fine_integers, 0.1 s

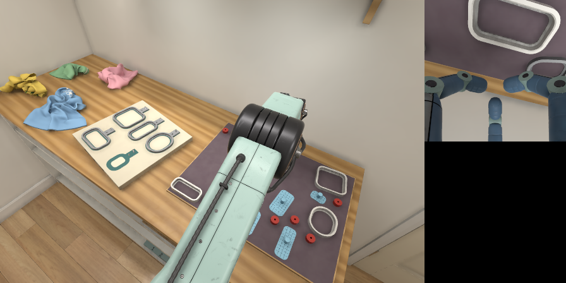R 749 19 915, 34 -6 -94, 28 96 4, 24, tips 0 -20 132, 17 10 132, -17 10 132. Base. Camera 81 -34 1551, 60 34 -72, 53 -84 4
74852,1881,91470,4000,27548,-194,2382,0,-1986,13229,1730,995,13239,-1727,992,13248,0,0,0

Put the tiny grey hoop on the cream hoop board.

74689,4658,91049,8498,27142,995,2406,0,-1992,13229,1756,963,13261,-1747,1012,13263,-1,13,0
